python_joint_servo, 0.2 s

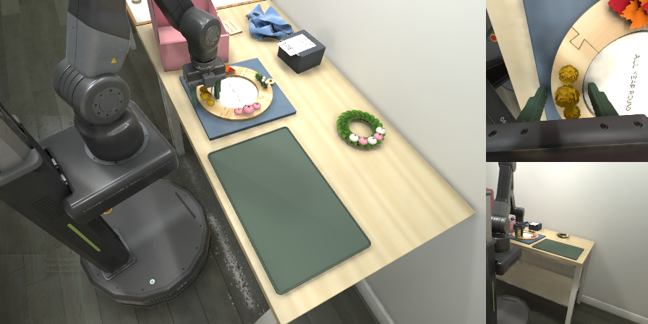R joints -9 29 125 1 26 -67, 343 -20 30, 0 0 -100, 97 -26 0, 62. Torso joints 460. Base. Camera -19 -568 665, 40 39 -83, 77 -64 6
arm.servo_j([-0.158, 0.508, 2.185, 0.010, 0.448, -1.162])
arm.gripper.move(0.062)
torso.move(0.460)
base.move(0.000, 0.000, 0.000)

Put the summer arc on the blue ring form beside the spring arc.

arm.servo_j([-0.155, 0.472, 2.179, 0.010, 0.490, -1.167])
